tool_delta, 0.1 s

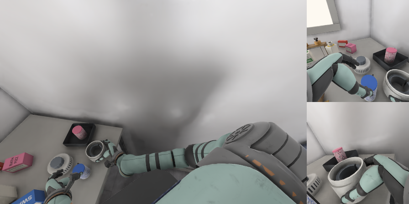R -265 633 219, -90 42 -7, -8 0 100, 81, tips 12 -8 104, 17 86 105, 4 85 106. L -313 540 99, 4 79 62, 100 0 -6, 66, tips 13 0 104, 18 -78 106, 3 -79 105. Base. Camera 1461, 2 74 67, 100 -2 0

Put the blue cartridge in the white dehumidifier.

R500500500500500500486t499545499i500478503m499478499 L495501523500500500501t500501500i500500500m500500500 B500500500
